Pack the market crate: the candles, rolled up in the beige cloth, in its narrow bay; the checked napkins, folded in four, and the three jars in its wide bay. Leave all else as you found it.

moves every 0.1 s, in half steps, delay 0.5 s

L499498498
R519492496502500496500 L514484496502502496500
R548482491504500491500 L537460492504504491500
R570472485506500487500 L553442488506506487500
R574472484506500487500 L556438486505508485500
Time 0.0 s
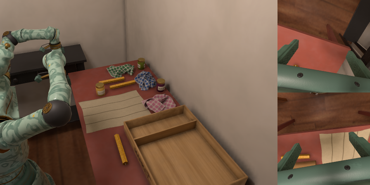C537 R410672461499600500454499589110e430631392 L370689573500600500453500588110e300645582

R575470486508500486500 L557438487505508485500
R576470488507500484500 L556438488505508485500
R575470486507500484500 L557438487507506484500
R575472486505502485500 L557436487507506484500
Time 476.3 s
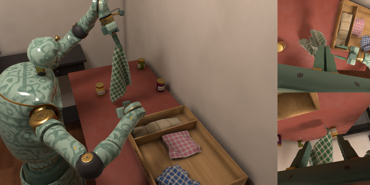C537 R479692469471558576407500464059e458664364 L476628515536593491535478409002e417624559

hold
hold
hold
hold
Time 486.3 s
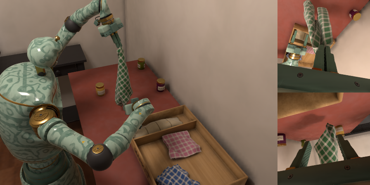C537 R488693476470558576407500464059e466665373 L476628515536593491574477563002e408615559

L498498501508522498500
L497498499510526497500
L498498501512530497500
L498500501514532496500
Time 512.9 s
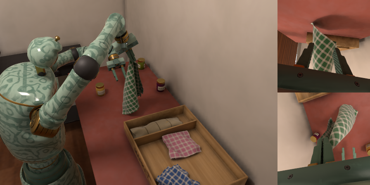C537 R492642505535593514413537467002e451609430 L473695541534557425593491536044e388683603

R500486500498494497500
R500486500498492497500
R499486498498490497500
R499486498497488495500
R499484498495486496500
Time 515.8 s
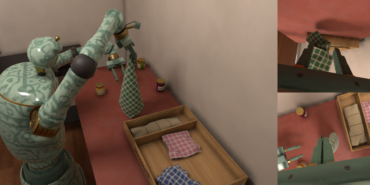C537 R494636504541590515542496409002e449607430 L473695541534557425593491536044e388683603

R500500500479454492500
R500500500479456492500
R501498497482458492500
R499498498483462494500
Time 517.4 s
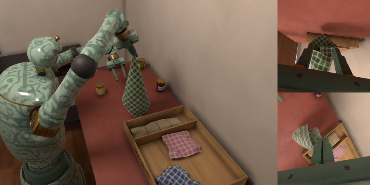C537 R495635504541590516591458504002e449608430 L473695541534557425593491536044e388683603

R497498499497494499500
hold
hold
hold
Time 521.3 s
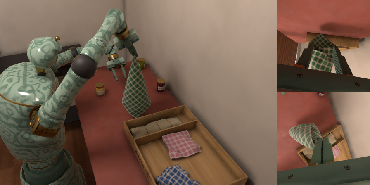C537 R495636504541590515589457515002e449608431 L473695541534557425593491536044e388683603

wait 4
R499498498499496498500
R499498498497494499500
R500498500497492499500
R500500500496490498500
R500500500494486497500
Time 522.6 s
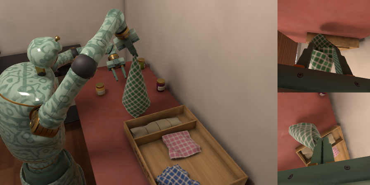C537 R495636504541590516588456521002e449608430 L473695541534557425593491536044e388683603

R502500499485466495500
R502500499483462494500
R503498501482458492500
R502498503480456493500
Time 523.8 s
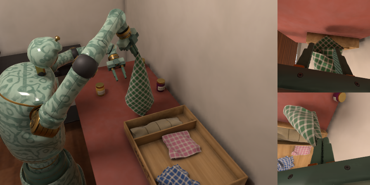C537 R497635505541590516544465583002e450608432 L473695541534557425593491536044e388683603

R501498502488472495500
R503500501488476495500
R500500500491482496500
R500498500494486497500
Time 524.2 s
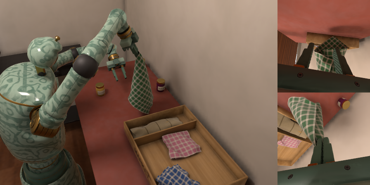C537 R498636505541590516515476596002e450609432 L473695541534557425593491536044e388683603

R499498498495488499500
R499498498497492499500
R500500500497494499500
hold
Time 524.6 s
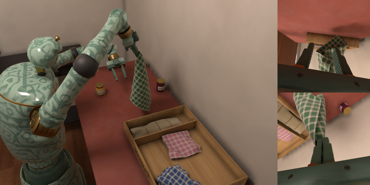C537 R498636506541590515496485599002e450609433 L473695541534557425593491536044e388683603

hold
R497498499
hold
hold
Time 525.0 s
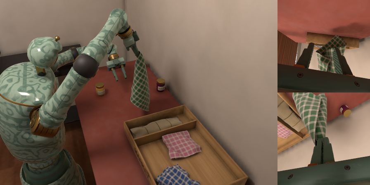C537 R499636506541590516488488599002e450609433 L473695541534557425593491536044e388683603

hold
hold
hold
hold
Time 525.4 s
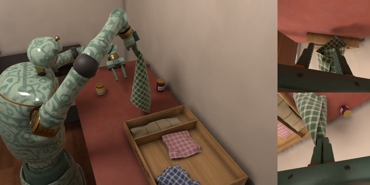C537 R499636506541590516488488599002e450609433 L473695541534557425593491536044e388683603

hold
hold
hold
hold
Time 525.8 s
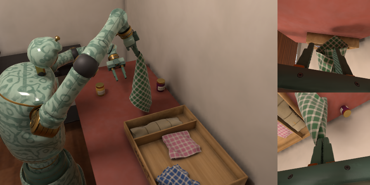C537 R499636506541590516488488599002e450609433 L473695541534557425593491536044e388683603

hold
hold
hold
hold
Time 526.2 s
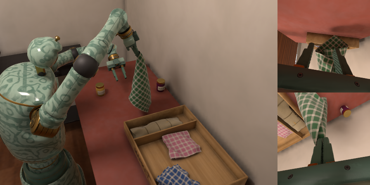C537 R499636506541590516488488599002e450609433 L473695541534557425593491536044e388683603

hold
hold
hold
hold
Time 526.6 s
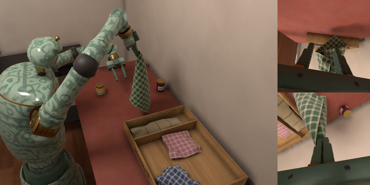C537 R499636506541590516488488599002e450609433 L473695541534557425593491536044e388683603

hold
hold
hold
hold
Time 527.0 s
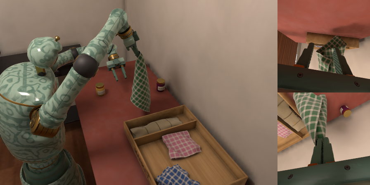C537 R499636506541590516488488599002e450609433 L473695541534557425593491536044e388683603

hold
hold
hold
hold
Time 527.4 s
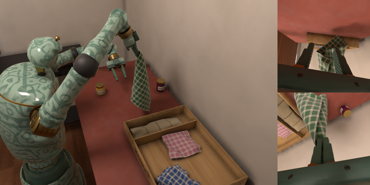C537 R499636506541590516488488599002e450609433 L473695541534557425593491536044e388683603

hold
hold
hold
hold
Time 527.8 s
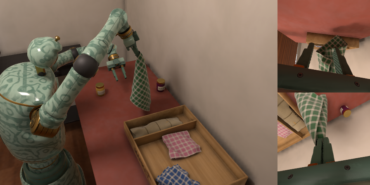C537 R499636506541590516488488599002e450609433 L473695541534557425593491536044e388683603

hold
hold
hold
hold
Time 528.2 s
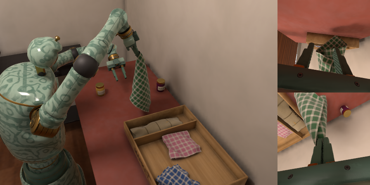C537 R499636506541590516488488599002e450609433 L473695541534557425593491536044e388683603

hold
R499498498502498499500
R499498498503498501500
R499498498504496502500
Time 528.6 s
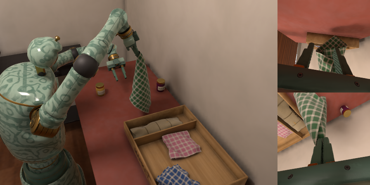C537 R499636506541590516488488599002e450609433 L473695541534557425593491536044e388683603

R498500501506496503500
R498500501509494504500
R498500501510494506500
R498498501512492509500
R497500502514490513500
R498500504516488516500
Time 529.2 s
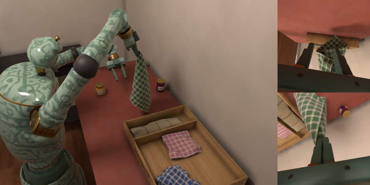C537 R499635506539590518486486598002e451609432 L473695541534557425593491536044e388683603

R498500504516488519500
R498498504514488520500
R497500502511488519500
R497500502509488520500
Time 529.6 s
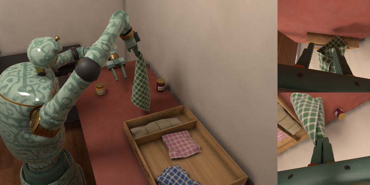C537 R498635506534590527482478596002e454611428 L473695541534557425593491536044e388683603

R498500504507490519500
R498500504503492517500
R497498502502492515500
R497498502502494511500
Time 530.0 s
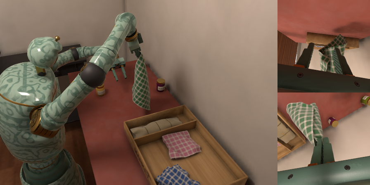C537 R498635507521590538478467592002e458614426 L473695541534557425593491536044e388683603

R498500501501496509500
hold
R497498499500498504500
hold
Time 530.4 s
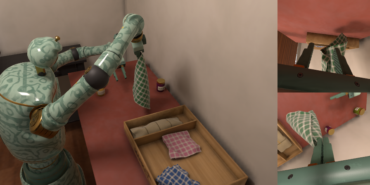C537 R498636508505590543477459588002e460618429 L473695541534557425593491536044e388683603

hold
hold
hold
hold
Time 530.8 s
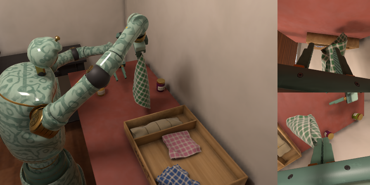C537 R498636508499590544477457587002e461619431 L473695541534557425593491536044e388683603

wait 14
L511484487502506503492
L523468472503514505500
L532460463503518505492
L531460466503518505500
L529458467506516506500
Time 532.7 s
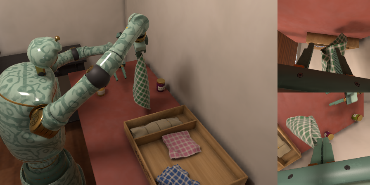C537 R498635508497590544477457587002e461619431 L473695541534557425593491536044e388683603

L529460467506516506500
L531460466503516505500
L531460466503516505500
L529458467505516504497
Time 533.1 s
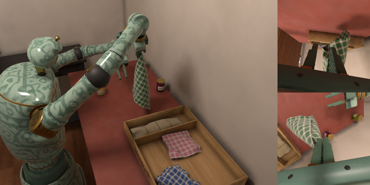C537 R498636508497590544477457587002e461619431 L478689536525559423596494526028e400679598

L527462468505516504497e555468440
L518482471502510503500e539488456
L506504475e517506481
L501516481
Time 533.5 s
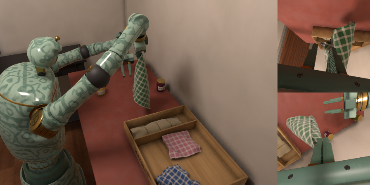C537 R498635508498590544477457587002e461619431 L484681529513562423599497514028e413671588

L501516481
L500516479
L500514479
L500508488
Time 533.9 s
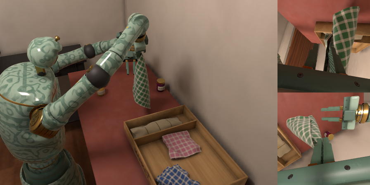C537 R498636508497590544477457587002e461619431 L489676522504564423600500505025e421667579

L500502496
hold
hold
hold
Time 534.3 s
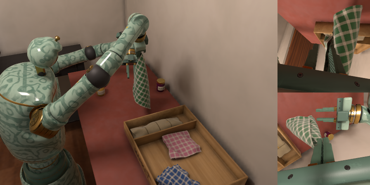C537 R498635508497590544477457587002e461619431 L489679519504564423600500505025e422669579

L499500491
L501502481
L502504476
L502504476
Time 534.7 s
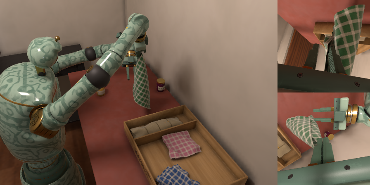C537 R498635508497590544477457587002e461619431 L489680517504564423600500505025e422670578

L501504481
L499506487
L498508489
L499510487
L499508487
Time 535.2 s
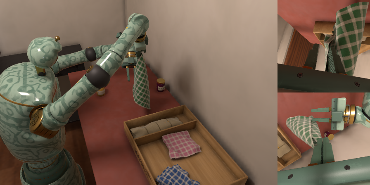C537 R498635508497590544477457587002e461619431 L490681515504564423600500505025e423671577

L498508489
L498512492
L498516492
L499516494
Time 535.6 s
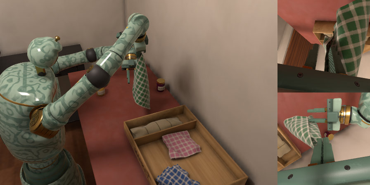C537 R498635508497590544477457587002e461619431 L490683511504564423600500505025e424672576

L499514494
L498508497
hold
hold
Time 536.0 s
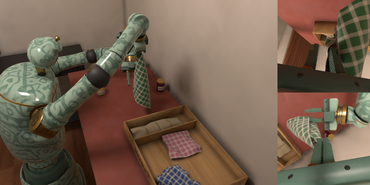C537 R498635508497590544477457587002e461619431 L490685509504564423600500505025e424674575

hold
hold
hold
hold
